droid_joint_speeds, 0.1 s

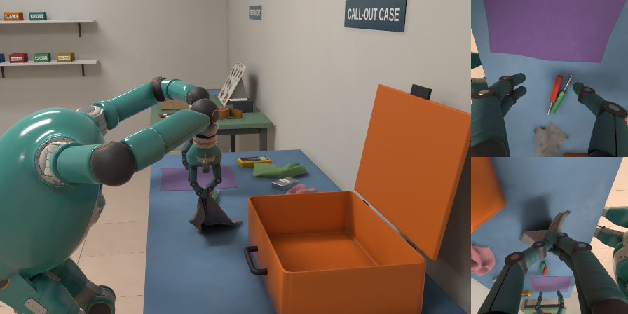R joints 107 94 -56 114 -63 89 50, 451 -255 947, 0 25 -97, -100 0 0, 0, tips 0 -3 146, 12 1 147, -12 6 148. L joints 126 70 -78 113 -74 90 71, 470 153 904, 0 -1 -100, 100 1 0, 74, tips 0 46 145, 12 -45 147, -12 -45 147. Torso joints 343. Base. Camera 346 -1591 1419, 13 95 -27, 99 -14 -1

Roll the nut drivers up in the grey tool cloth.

[-0.17, 0.16, -0.03, 0.07, -0.02, -0.15, -0.16, 1.00, 0.000, 0.000, 0.000, 0.000, 0.000, 0.000, 0.000, 0.000, 0.000, 0.00, 0.00, 0.00, 0.00, 0.00, 0.00, 0.00, 0.40, 0.000, 0.000, 0.000, 0.000, 0.000, 0.000, 0.000, 0.000, 0.000, 0.000, 0.000, 0.000, 0.00]
